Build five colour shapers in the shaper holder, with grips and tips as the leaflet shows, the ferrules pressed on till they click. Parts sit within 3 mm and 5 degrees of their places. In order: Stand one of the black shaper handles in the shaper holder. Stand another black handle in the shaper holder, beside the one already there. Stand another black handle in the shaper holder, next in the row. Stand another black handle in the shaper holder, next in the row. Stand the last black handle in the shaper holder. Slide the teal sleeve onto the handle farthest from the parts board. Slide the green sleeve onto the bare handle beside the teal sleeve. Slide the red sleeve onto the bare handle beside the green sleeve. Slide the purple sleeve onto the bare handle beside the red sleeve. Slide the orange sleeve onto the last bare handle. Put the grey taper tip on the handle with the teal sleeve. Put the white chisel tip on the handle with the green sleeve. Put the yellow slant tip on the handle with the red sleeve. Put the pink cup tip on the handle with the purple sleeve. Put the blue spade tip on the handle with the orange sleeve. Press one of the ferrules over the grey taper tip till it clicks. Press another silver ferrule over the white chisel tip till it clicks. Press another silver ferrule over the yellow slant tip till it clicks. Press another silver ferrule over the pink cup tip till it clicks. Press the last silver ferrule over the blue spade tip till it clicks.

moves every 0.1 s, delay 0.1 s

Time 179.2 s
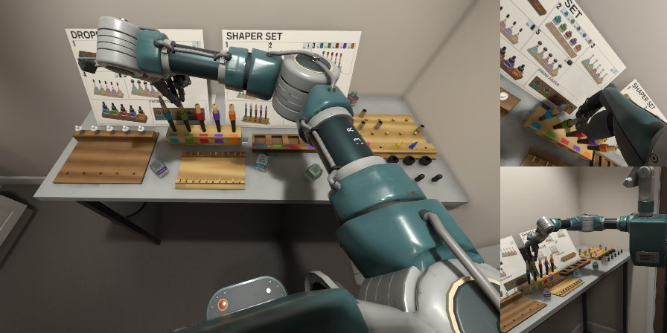C556 R448591367514599504503496600003t515537625i524556626m506554625r490542559l479541554e524555328

hold
R499501498
R499502498t501505499i499496499m500499500
R499502499501501500500t500502500i500499500m500499500
Rt500499500i500501500m500501500
Rt500499500
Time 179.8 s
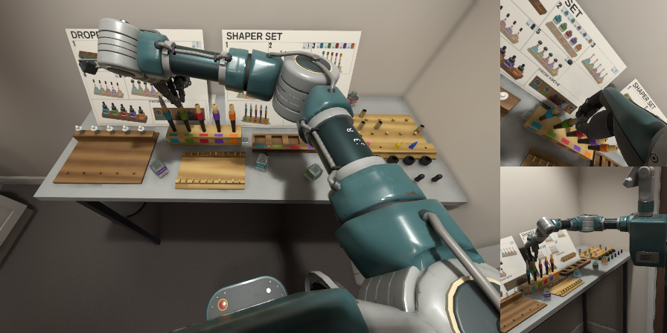C556 R448591367514599504503495600004t515537625i525557626m506554625r490542559l479541554e524555329

Rt500498500i500502500m500502500
Rt500497500i500502500m500503500
Rt500495500i500506500m500506500r500500501l500500501
Rt500492499i499508499m500509500r500500502
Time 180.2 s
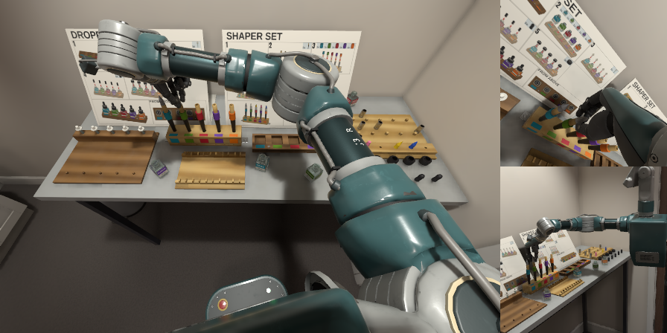C556 R448592367514599505504495600008t515534625i525559626m506556625r490542559l479541554e523555328

R500497498t500494499i499506499r500500503l500500502
R500486498r500500503
R500475498t501499500l500500502
R502471498r500500502
